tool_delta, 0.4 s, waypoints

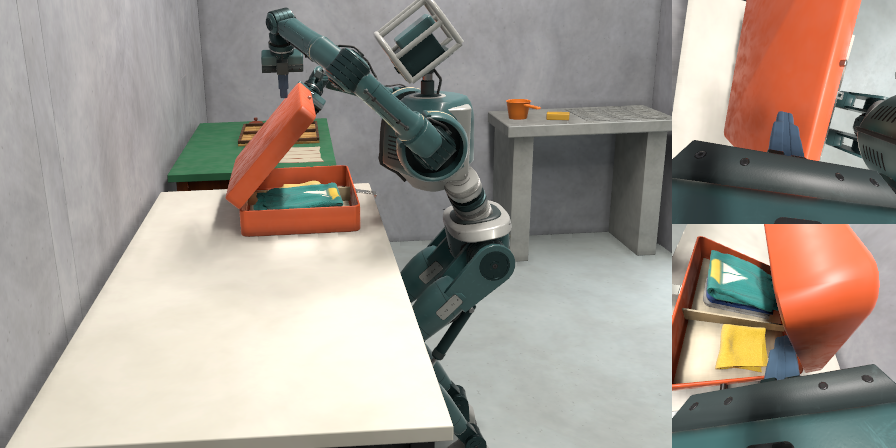R -142 445 2512, -37 50 -79, -77 -64 -5, 0. L -154 318 2186, -3 94 34, 100 1 6, 0. Base. Camera 688, -1 31 95, 100 3 0

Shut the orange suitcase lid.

R499497501500500500501 L499505502500500500501 B500500500
